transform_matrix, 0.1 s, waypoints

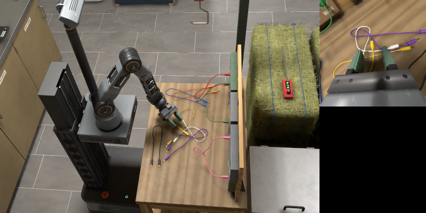R 443 28 70, 70 -50 -52, -58 -82 1, 46. Base. Camera 699 -1162 1812, -17 59 -79, 98 14 -10
matrix: 0.429 -0.577 0.695 0.443 -0.291 -0.817 -0.498 0.028 0.855 0.011 -0.518 0.070; gripper: 0.046
base: 0.000 0.000 0.000

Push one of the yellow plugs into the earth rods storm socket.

matrix: 0.433 -0.572 0.696 0.465 -0.290 -0.820 -0.493 0.021 0.853 0.012 -0.521 0.060; gripper: 0.021
